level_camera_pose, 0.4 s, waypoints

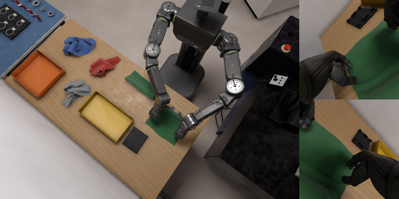R 51 1225 260, 16 97 20, -61 25 -75, 28, tips 12 19 104, 18 60 105, 3 60 105, -11 60 102, -23 62 92. L 187 1226 150, 16 97 20, 60 -25 76, 28, tips 13 -19 104, 18 -60 105, 3 -60 105, -10 -60 102, -23 -62 91. Base. Camera 2095, 0 96 28, 100 0 0
R513806315516597520439525425028t500500500i500500500m500500500r500500500l500500500 L547806288516597520560475576028t500500500i500500500m500500500r500500500l500500500 B500500500

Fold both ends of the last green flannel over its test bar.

R504808305500600499438499422029t500499500m500501500 L539809277500600499562501578028t500501500m500499500
